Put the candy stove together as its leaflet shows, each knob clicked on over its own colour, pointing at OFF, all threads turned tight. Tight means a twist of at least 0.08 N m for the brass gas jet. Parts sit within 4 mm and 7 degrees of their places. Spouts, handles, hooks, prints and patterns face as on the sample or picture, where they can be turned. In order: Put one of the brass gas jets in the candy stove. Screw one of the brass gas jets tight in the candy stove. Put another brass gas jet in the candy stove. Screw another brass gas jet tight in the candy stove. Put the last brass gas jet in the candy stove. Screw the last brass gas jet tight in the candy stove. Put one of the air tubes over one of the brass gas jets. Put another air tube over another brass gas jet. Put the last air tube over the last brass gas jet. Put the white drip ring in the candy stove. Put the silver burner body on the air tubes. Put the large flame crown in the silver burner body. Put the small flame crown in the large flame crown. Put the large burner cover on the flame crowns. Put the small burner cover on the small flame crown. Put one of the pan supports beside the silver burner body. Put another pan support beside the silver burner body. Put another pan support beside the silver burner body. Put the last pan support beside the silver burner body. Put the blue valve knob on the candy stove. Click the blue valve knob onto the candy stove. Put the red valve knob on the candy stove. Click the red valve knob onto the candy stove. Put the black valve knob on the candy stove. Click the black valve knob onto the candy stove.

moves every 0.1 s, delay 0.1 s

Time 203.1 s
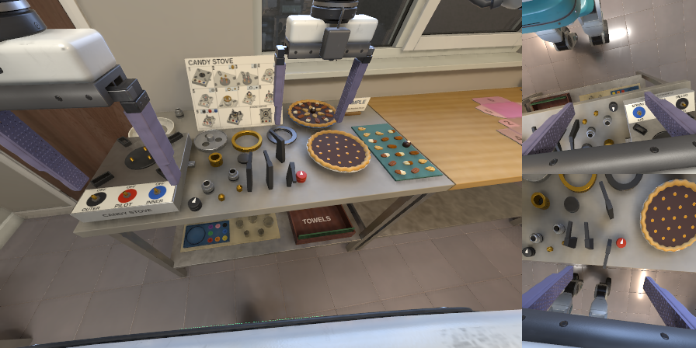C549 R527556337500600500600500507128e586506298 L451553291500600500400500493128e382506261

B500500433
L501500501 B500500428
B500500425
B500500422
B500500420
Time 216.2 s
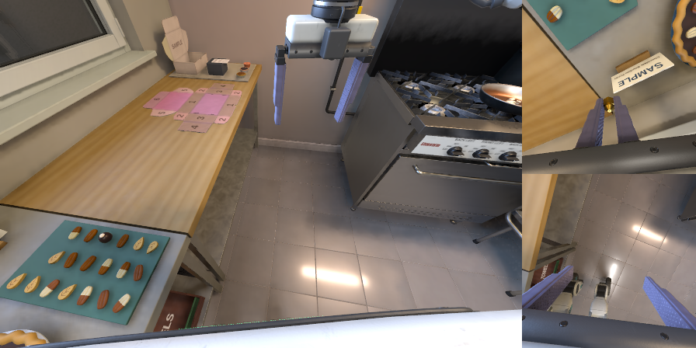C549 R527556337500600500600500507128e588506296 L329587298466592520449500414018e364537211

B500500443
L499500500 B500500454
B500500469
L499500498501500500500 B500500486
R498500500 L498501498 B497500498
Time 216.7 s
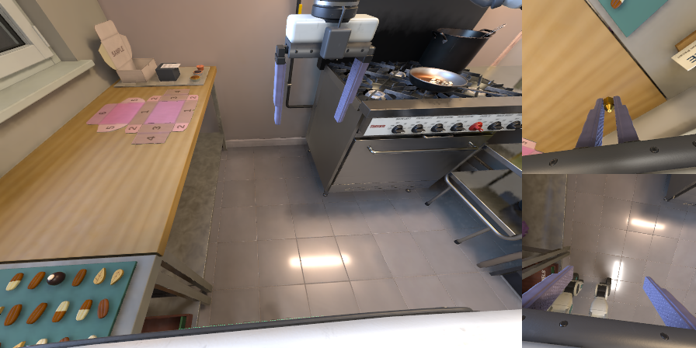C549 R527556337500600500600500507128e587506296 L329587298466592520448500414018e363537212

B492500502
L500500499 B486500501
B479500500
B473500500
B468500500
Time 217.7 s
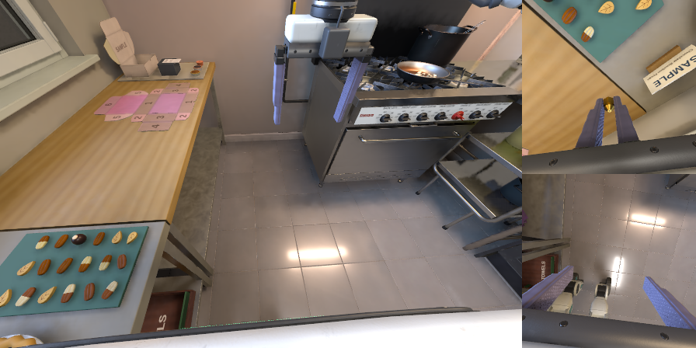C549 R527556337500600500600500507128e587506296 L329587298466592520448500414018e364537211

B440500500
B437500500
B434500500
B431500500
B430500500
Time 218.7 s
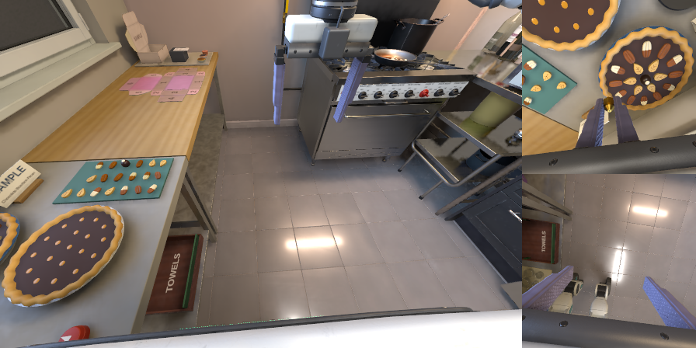C549 R527556337500600500600500507128e587506296 L329587298466592521448500414018e364537211

B430500500
B432500500
B434500500
B437500500
B440500500
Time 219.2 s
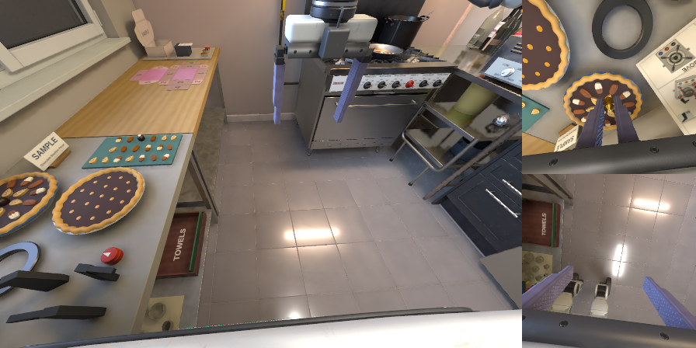C549 R527556337500600500600500507128e587506296 L329587298466592521448500414018e364537211

B443500500
B448500500
B452500500
B457500500
B462500500
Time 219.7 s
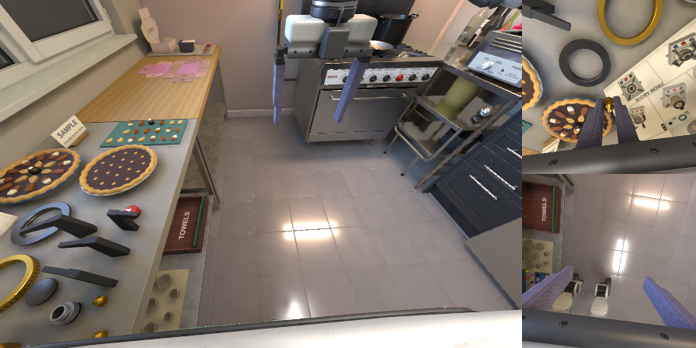C549 R527556337500600500600500507128e587506296 L329587298466592521448500414018e364537211

B468500500
B474500500
B480500500
B485500500
B491500500
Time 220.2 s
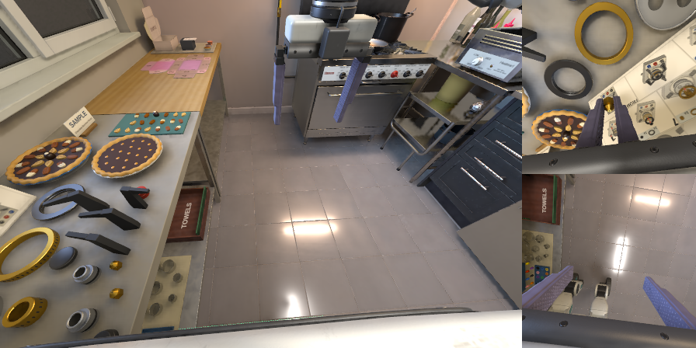C549 R527556337500600500600500507128e587506296 L329587298466592521448501414018e364537211

B497500502
B500500507
B501500516
B500500527
R499500499 L499500498 B499500537
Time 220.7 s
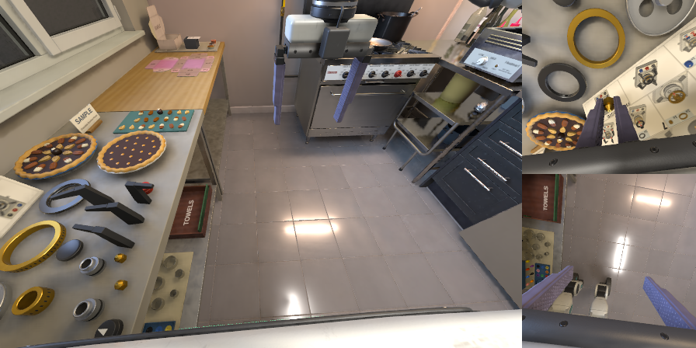C549 R527556337500600500600500507128e587506296 L329587298466592520448500414018e363537211

L499500498500499500500 B499500545
R499500500 B500500553
B500500561
L499500499 B500500567
B500500572
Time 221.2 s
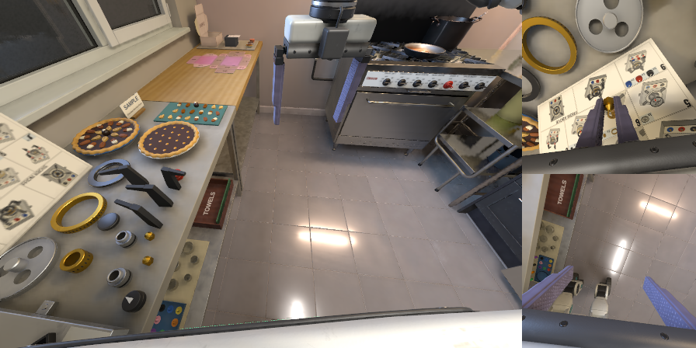C549 R527556337500600500600500507128e587506296 L329587298466592520449500414018e364537210

R499499500 B500500575
B500500578
B500500579
B500500579
B500500576
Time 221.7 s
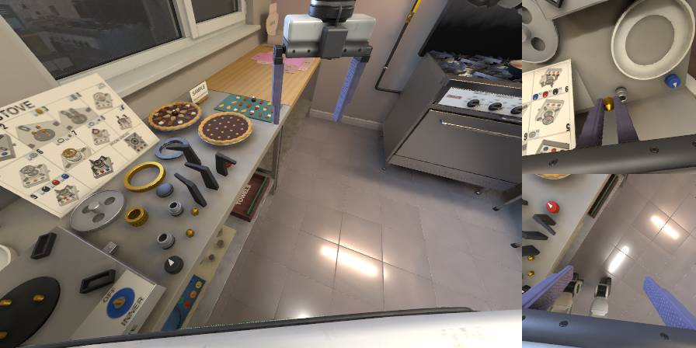C549 R526556337500600500600500507128e587506296 L328587297466592520449500414018e364537210

B500500573
B500500569
B500500564
B500500557
R501500500 B500500549
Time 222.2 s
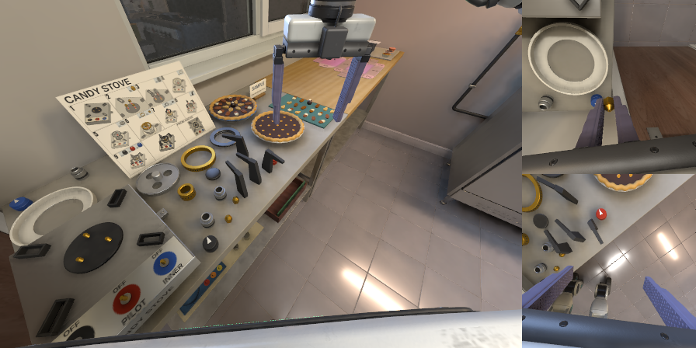C549 R526556337500600500600500507128e587506296 L328587297466592520449500414018e364537210

L501500501 B500500541
B500500531
R501501500 B500500521
L501500501 B500500511
R502500500
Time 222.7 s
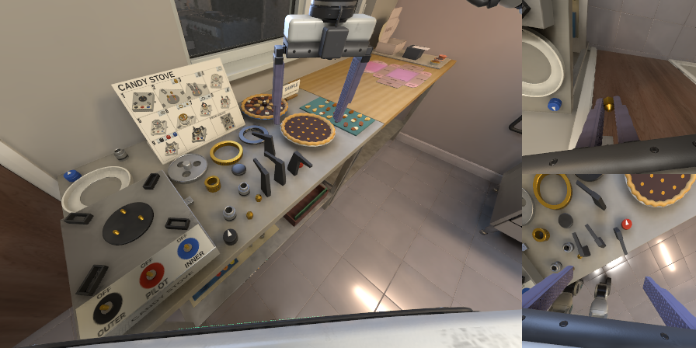C549 R527556337500600500600500507128e587506296 L329587298466592520449500414018e364537211

R501500500 L501499501
hold
hold
hold
L506492499500497500500
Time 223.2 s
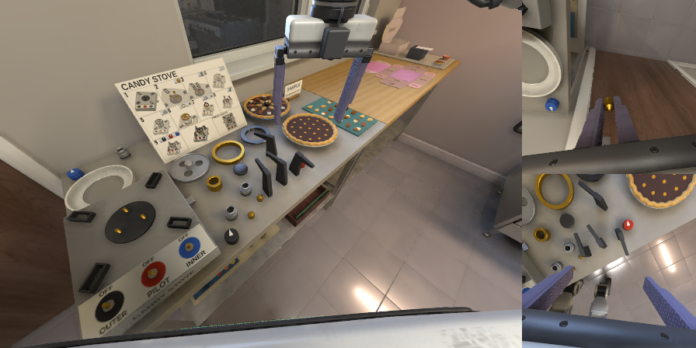C549 R527556337500600500600500507128e587506296 L329587298466592520449500414018e364537211

L514485499500494499500
L529490499499492499500
L543500498499490499500
L549506497499488499500
L551507497499488498500
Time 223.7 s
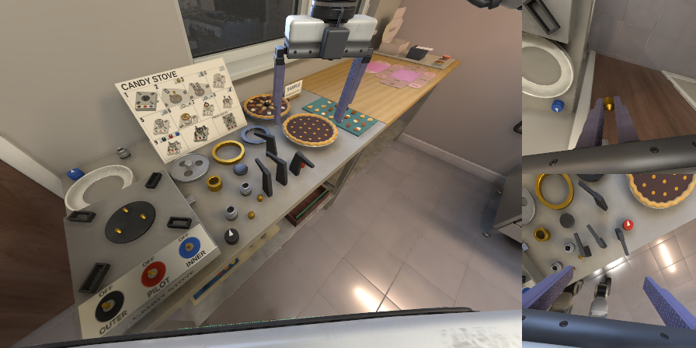C549 R527556337500600500600500507128e587506296 L344584297464592515462500408018e363536213

L552507497500488498500
L552507497500487499500
L551506498499487499500
L551506498499488499500
L551507497500488499500
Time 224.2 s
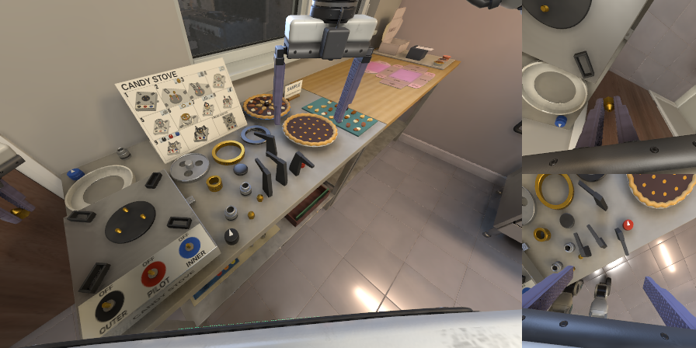C549 R527556337500600500600500507128e587506296 L372587296463593506485500401018e363535224

L551507497500488500500e506495537
L551507497500487500500e509494543
L551506498500487500500e512495545
L550507498500488500500e516495546
L546507498500489500500e518490542
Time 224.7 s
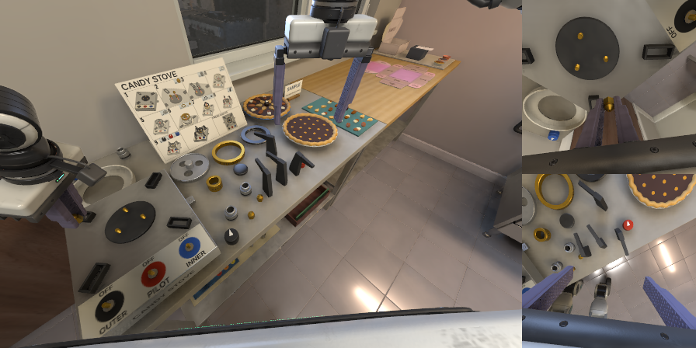C549 R527556337500600500600500507128e587506296 L400591294462592497508500400018e367533246

L533511498500491500500e515489530
L518514499500493500500e511492518
L506510499
L501503500
hold
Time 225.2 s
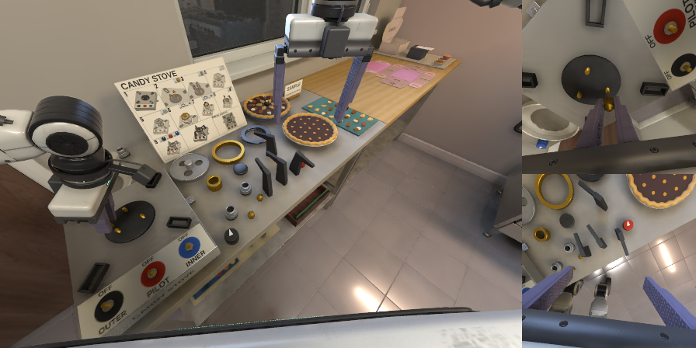C549 R527556337500600500600500507128e587506296 L412596293461592492520500402018e374528260

hold
L501503500500500502500
L501505500499500504500e506496510
L501507501499500505500e509494513
L501507502499500505500e509495513
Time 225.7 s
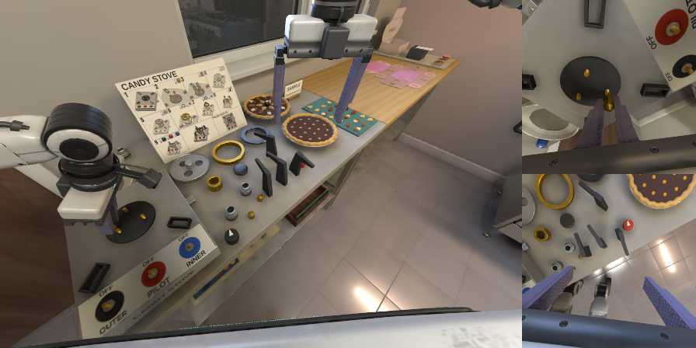C549 R527556337500600500600500507128e587506296 L412598293458590492520500402018e375529262

L501509500e507499509
L500510500500500501500
L500510500
L500509500
hold
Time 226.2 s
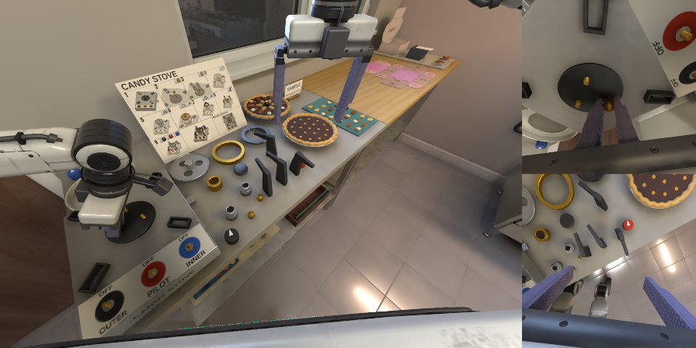C549 R527556337500600500600500507128e587506296 L413603294454588491520500402018e378528266

hold
L501502500500500500512
hold
hold
hold
hold
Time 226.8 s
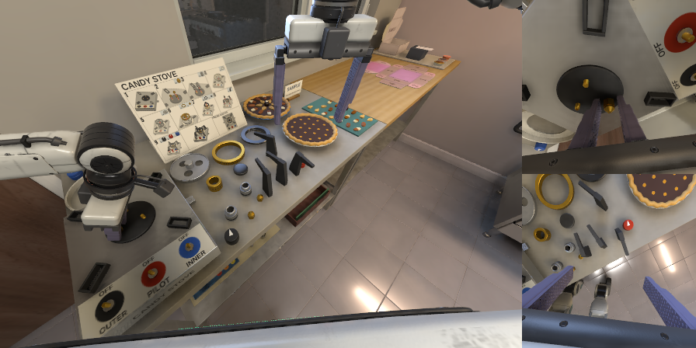C549 R527556337500600500600500507128e587506296 L413604294454588491520500402030e378529266

hold
hold
L499499500501500497500
L499499500502500493500
L500500500502500488500
L500500500503500485500
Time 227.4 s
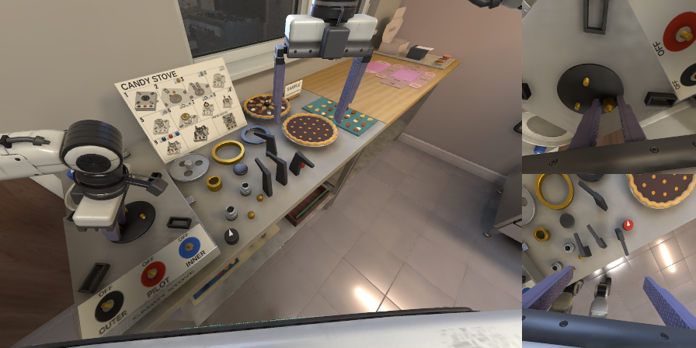C549 R527556337500600500600500507128e587506296 L412604293461592492520500402030e376529263

L500500500503500484500
L500501500503500484500
L500502501503500484500
L500502500503500485500
L500501500502500489500
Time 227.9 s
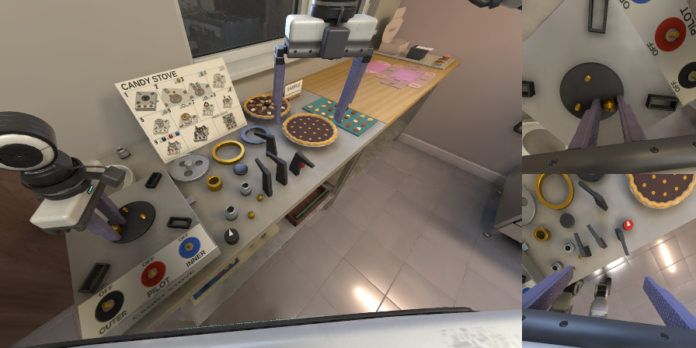C549 R527556337500600500600500507128e587506296 L412604294490599498520500402030e367532244

L500500500502500492500
hold
hold
hold
L500500500500500500470
hold
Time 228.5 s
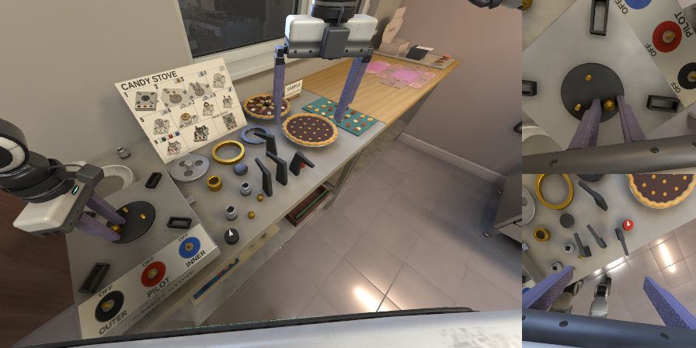C549 R527556337500600500600500507128e587506296 L412604294500600500520500402030e364534236

hold
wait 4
L500501500
hold
hold
L500502500500515500500
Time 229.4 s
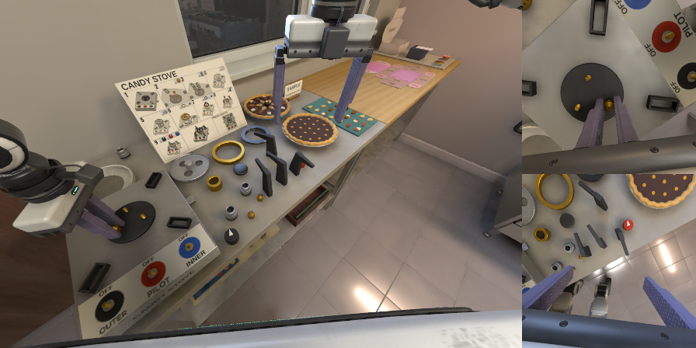C549 R527556337500600500600500507128e587506296 L412604294500600500520500402018e364534236

L500502500500531500500
L500502500500544500500
L500502500500552500500
L500502500500555500500e501497500
L500501500500555500500
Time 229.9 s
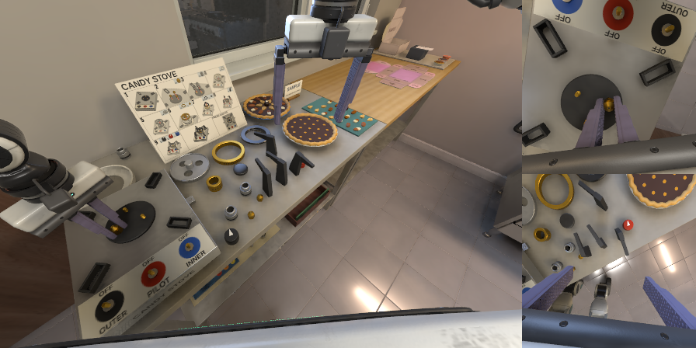C549 R527556337500600500600500507128e587506296 L412604294500600500451500413018e364534236

L500501500500556500500
L500501500500556500500
L500501500500555500500
L500501500500555500500
L500501500500555500500
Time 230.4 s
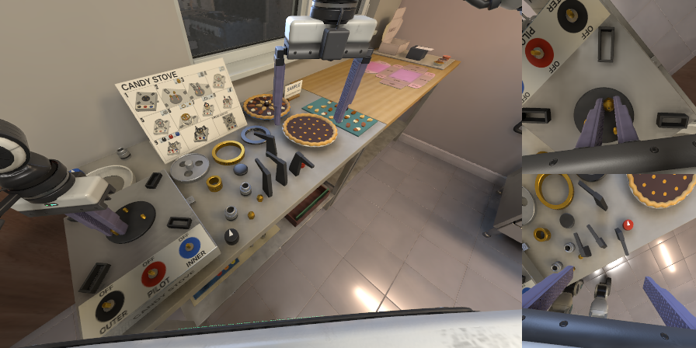C549 R527556337500600500600500507128e587506296 L412605294500600500400500499018e364534236

L500501500500555500500e501498500
L500501500500555500500
L500501500500555500500
L500501500500555500500
L500501500500556500500
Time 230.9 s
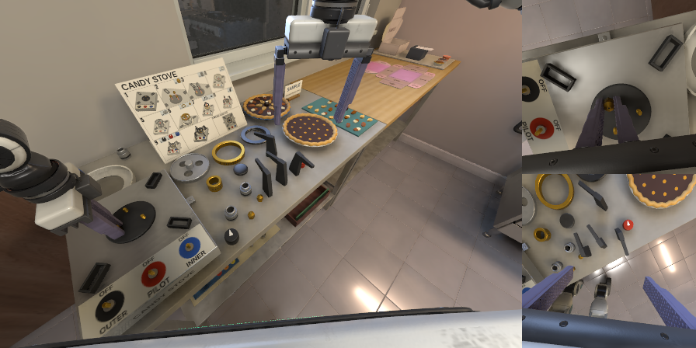C549 R527556337500600500600500507128e587506296 L413605294500600500448500586018e364534236

L500501500500556500500
L500501500500555500500e500498499
L500501500500555500500
L500501500500555500500
L500501500500555500500
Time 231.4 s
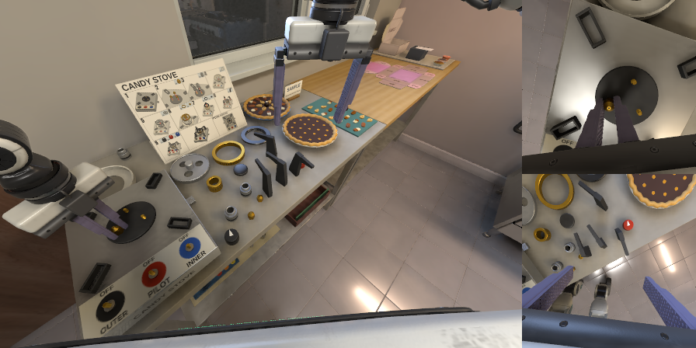C549 R527556337500600500600500507128e587506296 L413605294500600500548500588018e364534236

L500501500500555500500
L500501500500555500500
Re500500499 L500501500500555500500e500497500
L500501500500555500500
L500501501500553500500
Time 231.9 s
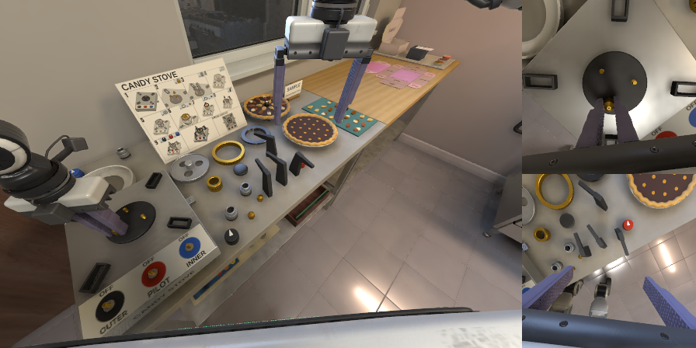C549 R527556337500600500600500507128e587506296 L412605294500600500600500503018e364534236

L500501500500543500500
L500501500500531500500
L500501500500517500500
hold
hold
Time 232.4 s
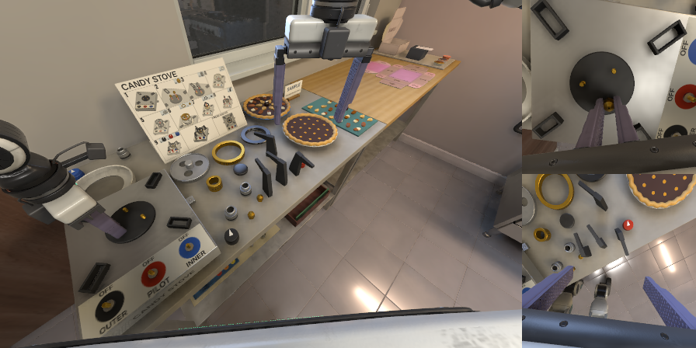C549 R527556337500600500600500507128e587506296 L412605294500600500584500446018e364534236

L500500500500500500513
hold
hold
hold
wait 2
L500500501500496500500
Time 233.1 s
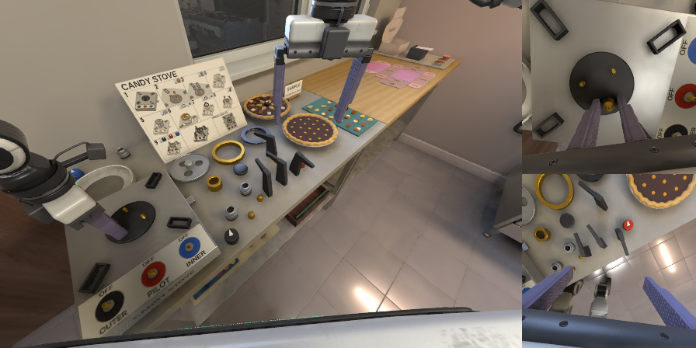C549 R527556337500600500600500507128e587506296 L413605293500600500584500446031e364534236

L500500501500481500500
L500500500500464500500
L500500500500452500500
L500500500500447500500e501497500
L500501500500445500500
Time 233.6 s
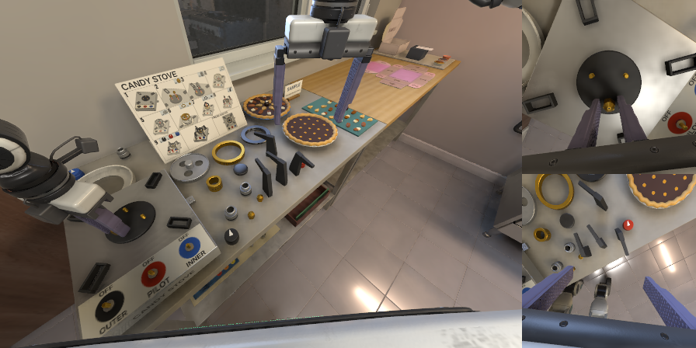C549 R527556337500600500600500507128e587506296 L413605294500600500600500491031e364534236

L500500500500445500500
L500500500500445500500
L500500500500445500500
L500500500500445500500
L500500500500445500500
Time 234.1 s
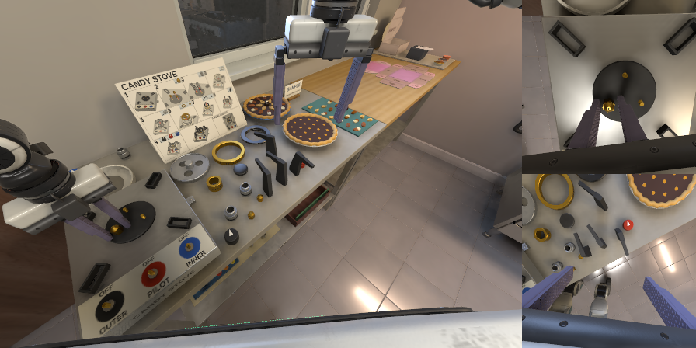C549 R527556337500600500600500507128e587506296 L413605294500600500559500581031e364534236

L500500500500445500500e501498500
L500500499500445500500
L500500500500445500500
L500500500500445500500
L500500500500445500500
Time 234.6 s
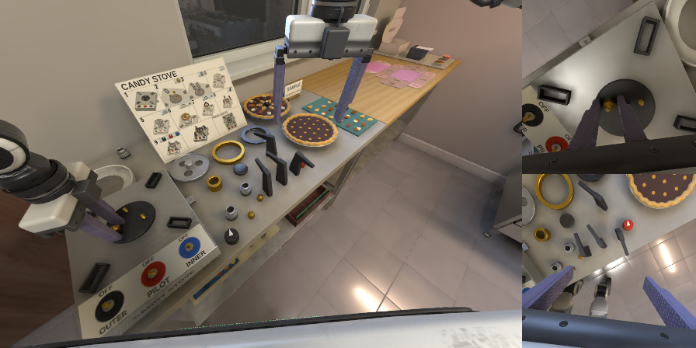C549 R527556337500600500600500507128e587506296 L413605294500600500459500591031e364534236

L500500500500445500500e501497500
L500500500500444500500
L500500500500444500500
L500501500500445500500
L500500500500445500500
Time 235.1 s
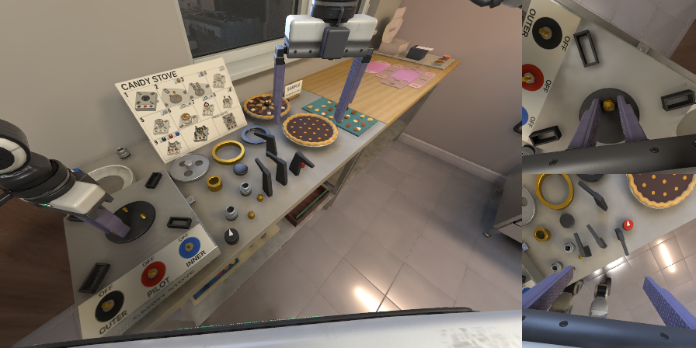C549 R527556337500600500600500507128e587506296 L413605294500600500401500510031e364534236

L500500500500445499500
L500500500500445499500
L500500500500445500500e501497500
L500500500500446500500
L500499500500451500500
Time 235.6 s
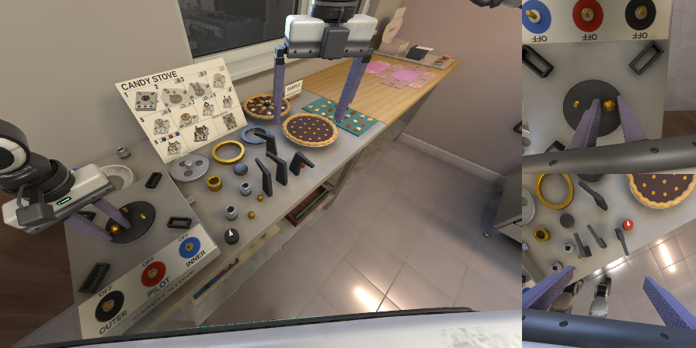C549 R527556337500600500600500507128e587506296 L412605294500600500441500419031e364534236

L500500500500460500500
L500500500500476500500
hold
hold
L500500500500500500469
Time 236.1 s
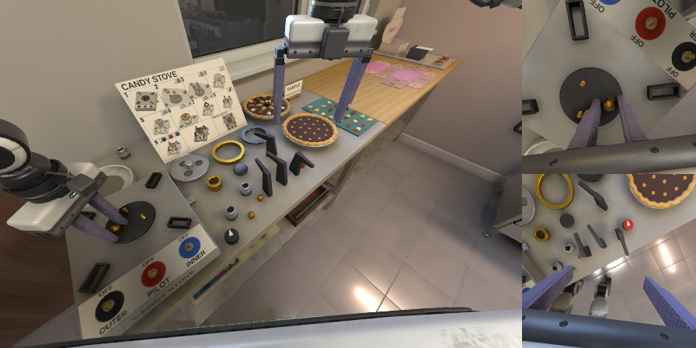C549 R527556337500600500600500507128e587506296 L412605294500600500496500400031e364534236

hold
hold
hold
L500500500500504500500
L500500500500520500500
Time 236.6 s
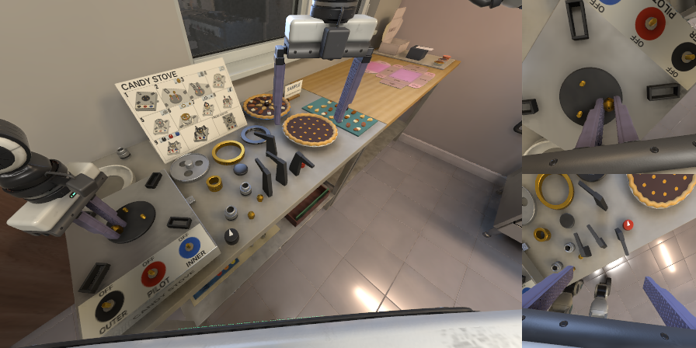C549 R527556337500600500600500507128e587506296 L413605294500600500495500400018e364534236

L500500500500537500500
L500500500500547500500
L500500500500552500500e501498500
L500500500500555500500
L500500500500556500500
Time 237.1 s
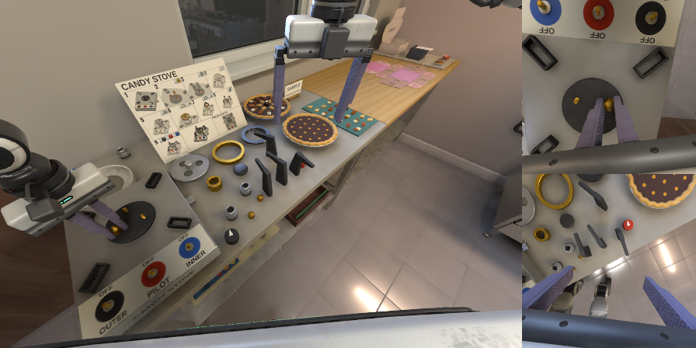C549 R527556337500600500600500507128e587506296 L413605294500600500434500425018e364534236

L500500500500555500500
L500500500500555500500
L500500500500555500500
L500500500500555500500e501497500
L500500500500555500500
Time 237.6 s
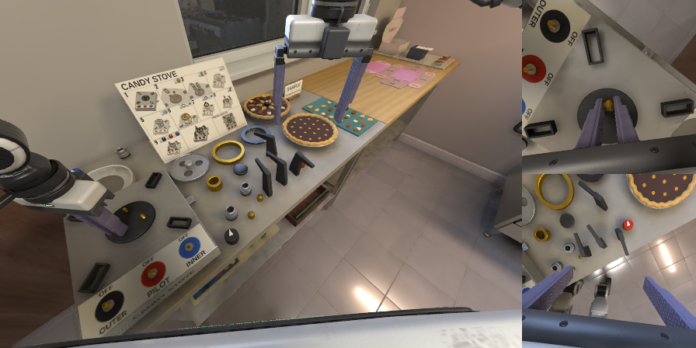C549 R527556337500600500600500507128e587506296 L413605294500600500402500520018e364534236

L500500500500555500500
L500500500500555500500
L500500500500555500500
L500500500500555500500
L500500500500556500500
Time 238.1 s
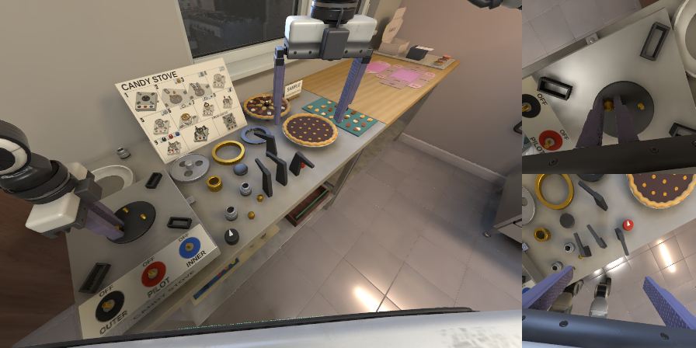C549 R527556337500600500600500507128e587506296 L413605294500600500467500595018e364534236

L500500500500556500500e501497500
L500501500500555500500
L500501500500555500500
L500501500500555500500
L500501500500555500500
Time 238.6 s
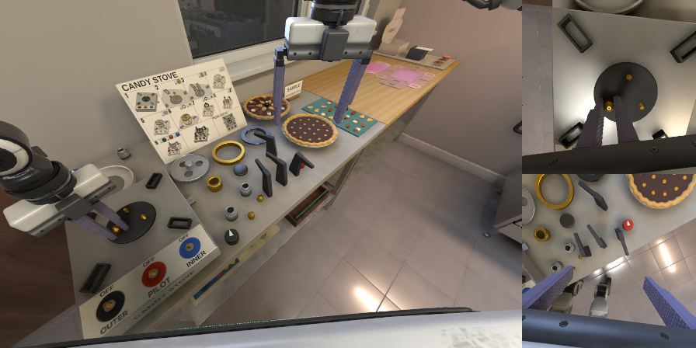C549 R527556337500600500600500507128e587506296 L413606294500600500566500576018e364534236

L500501500500555500500
L500501500500555500500
L500501501500554500500e501498500
L500501501500549500500
L500501501500541500500
